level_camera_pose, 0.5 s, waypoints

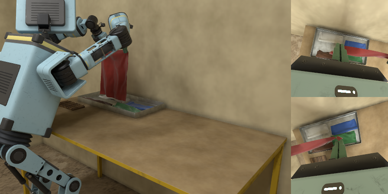R -128 169 1782, 23 94 26, 74 0 -67, 2. L -268 164 1926, 38 82 42, 75 -1 -66, 2. Base. Camera 1366, 0 26 97, 100 -1 0
R468542696523594526574500433002 L433541731538582542575499434002 B500500500

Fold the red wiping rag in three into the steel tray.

R468542695523594525574500433000 L433541732538582542575499434001 B497550503
